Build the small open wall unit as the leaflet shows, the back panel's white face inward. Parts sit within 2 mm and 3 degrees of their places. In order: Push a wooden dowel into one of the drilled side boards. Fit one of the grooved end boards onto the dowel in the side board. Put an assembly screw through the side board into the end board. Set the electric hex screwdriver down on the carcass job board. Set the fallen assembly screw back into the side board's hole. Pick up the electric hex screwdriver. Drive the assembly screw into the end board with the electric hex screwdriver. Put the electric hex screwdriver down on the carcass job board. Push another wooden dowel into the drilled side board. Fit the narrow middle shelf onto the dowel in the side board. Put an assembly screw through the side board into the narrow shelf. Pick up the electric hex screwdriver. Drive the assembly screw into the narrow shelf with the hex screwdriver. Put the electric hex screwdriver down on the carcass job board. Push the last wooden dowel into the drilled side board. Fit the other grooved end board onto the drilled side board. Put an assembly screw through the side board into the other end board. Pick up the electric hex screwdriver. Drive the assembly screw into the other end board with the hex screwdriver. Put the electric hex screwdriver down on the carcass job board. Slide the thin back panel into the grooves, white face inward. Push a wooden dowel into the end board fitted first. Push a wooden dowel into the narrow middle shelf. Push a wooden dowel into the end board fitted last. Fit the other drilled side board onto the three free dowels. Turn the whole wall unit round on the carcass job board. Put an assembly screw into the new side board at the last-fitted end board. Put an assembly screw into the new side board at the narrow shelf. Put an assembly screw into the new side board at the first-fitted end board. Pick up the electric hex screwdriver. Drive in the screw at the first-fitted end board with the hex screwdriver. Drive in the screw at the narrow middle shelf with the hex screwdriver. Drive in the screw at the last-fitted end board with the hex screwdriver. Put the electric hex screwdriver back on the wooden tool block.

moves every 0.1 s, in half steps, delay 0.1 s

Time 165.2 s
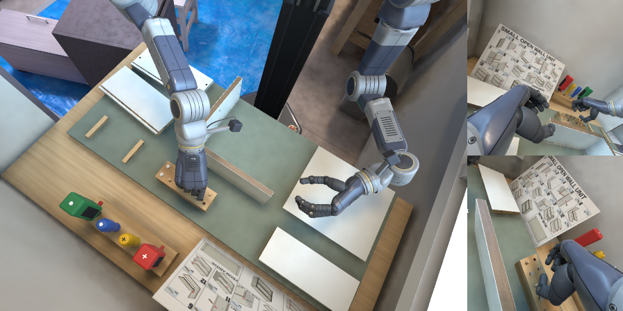C570 R486685294498600499505499400010t517529606i518565608m507543574r490540566l478539560e446622391 L552662287411534529531501595033t515477624i521429625m504429625r487428622l472427609e608668373

R500540500502504496500
R499518502
hold
hold
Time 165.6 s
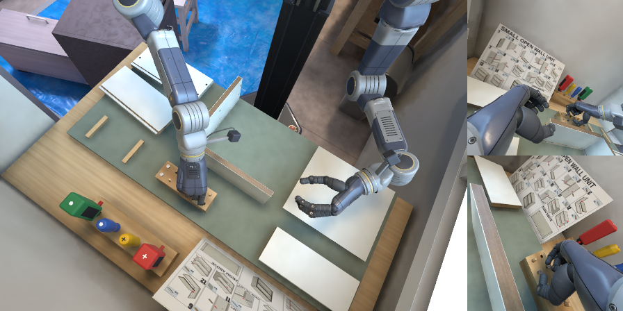C570 R487690294500600500503500400010t517529606i518565608m507543574r490540566l478539560e447624390 L552663287411534529531501595033t515477624i521429625m504429625r487428622l472427609e608667373

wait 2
R499498502 L500500504
hold
R499498502
hold
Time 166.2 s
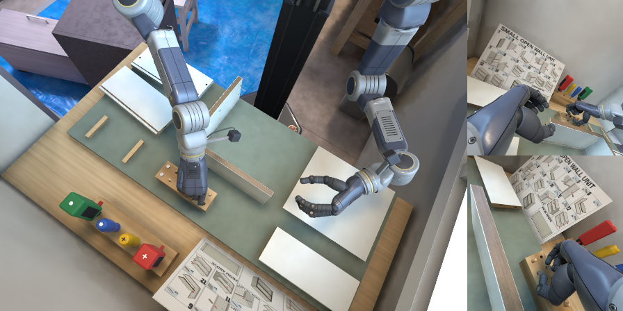C570 R487689294500600500503500400010t517529606i518565608m507543574r490540566l478539560e447624390 L552662287411534529531501595033t515477624i521429625m504429625r487428622l472427609e608667373

hold
R498512504
R497524505
R497532505 L498500504
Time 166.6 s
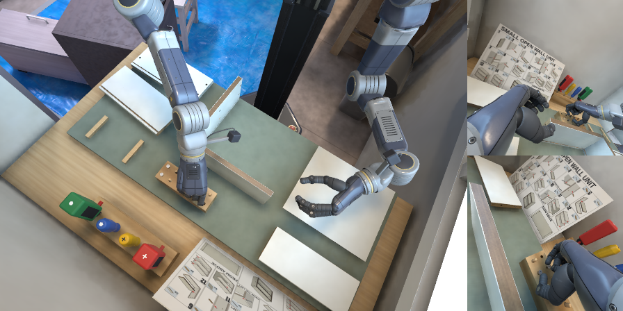C570 R487692294500600500503500400010t517529606i518565608m507543574r490540566l478539560e448625390 L552662287411534529531501595033t515477624i521429625m504429625r487428622l472427609e608667373

R497532505
R498524504498498499500
R498516504
hold
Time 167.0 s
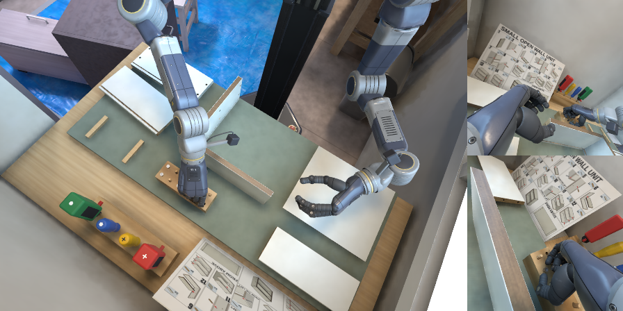C570 R487696294500600499504499400010t517530606i518564607m507543574r490540566l478539560e449627391 L552662287411534529531501595033t515477624i521429625m504429625r487428622l472427609e608667373

hold
Ri500500501
Rt500499501
hold
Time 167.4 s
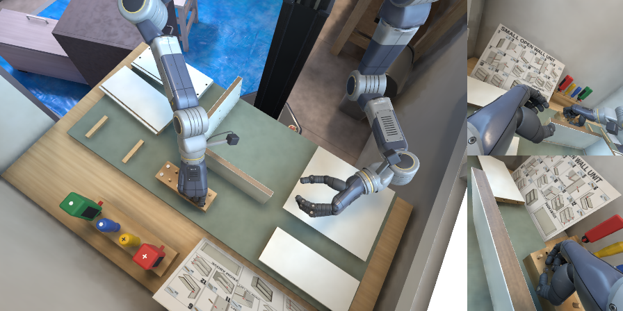C570 R487696294500600499504499400010t517530606i518564607m507543574r490540566l478539560e449628391 L552662287411534529531501595033t515477624i521429625m504429625r487428622l472427609e608667373

hold
Rt500504501i500496501
hold
Ri500496501
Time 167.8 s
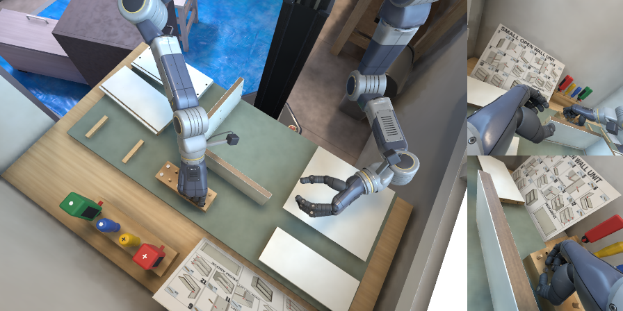C570 R487696294500600499504499400006t517532606i518562607m507543574r490540566l478539560e449628391 L552662287411534529531501595033t515477624i521429625m504429625r487428622l472427609e608667373

Rt500503500i500496500
Ri500495500
Rt500502500
Rt500502501i500496501
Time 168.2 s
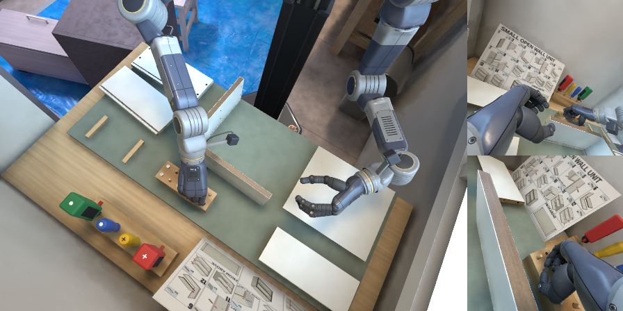C570 R487696293500600499504499400001t517534606i518558607m507543574r490540566l478539560e449628391 L552662287411534529531501595033t515477624i521429625m504429625r487428622l472427609e608667373

Rt500498500i500498501
R497510505t500500499i500499499m500500499r500500499l501500499
Rt501503498i501497498m500500497r500500497l501500497
hold
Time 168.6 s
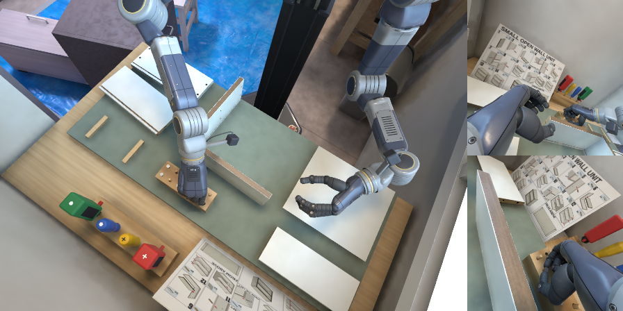C570 R487696293500600499504499400001t517534605i519556606m507543573r490540565l479539559e449628391 L552662287411534529531501595033t515477624i521429625m504429625r487428622l472427609e608667373

Rm500500497r500500497l501500497
Rt500503499i500497500m500500497r500500497
Rm500500497r500500497l500500498
Rm500500497r500500497l500500498
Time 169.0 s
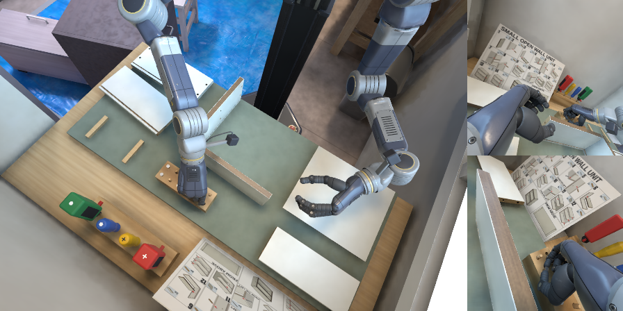C570 R487696293500600499504499400000t518535605i519556606m507544569r490540561l479540556e449628391 L552662287411534529531501595033t515477624i521429625m504429625r487428622l472427609e608667373

hold
R499504506t500504499m500500497r500501497l500501498
R499500506
R497492505t501503499i501497499m500500497r500501498l500501498
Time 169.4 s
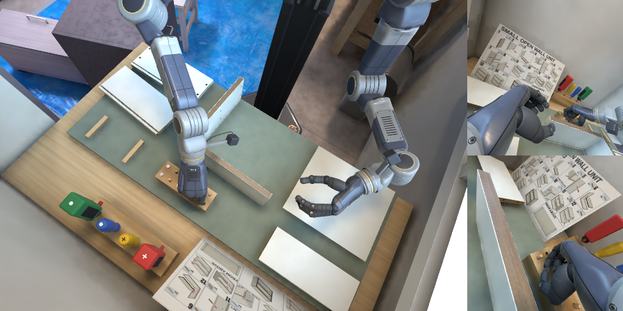C570 R487696294500600499504499400000t517537605i519555607m507544566r490541558l479540553e449628391 L552662287411534529531501595033t515477624i521429625m504429625r487428622l472427609e608668373

R497484505r500501498l500501498
R498476504t501503499i501496499m500501498
R498474504r499501499l500501499e501480480
R498472504m500501499r499501499
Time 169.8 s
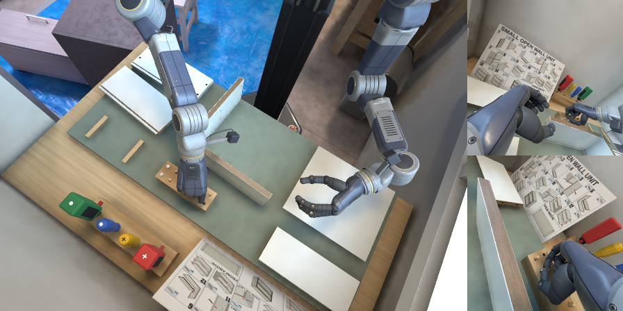C570 R487692294500600499504499400000t518537605i520555607m507544563r490541556l478541551e448626391 L552662287411534529531501595033t515477624i521429625m504429625r487428622l472427609e608668373

R498470504t500504499r500502499
R498470504
R494470508502502496500
R484470517504508493500
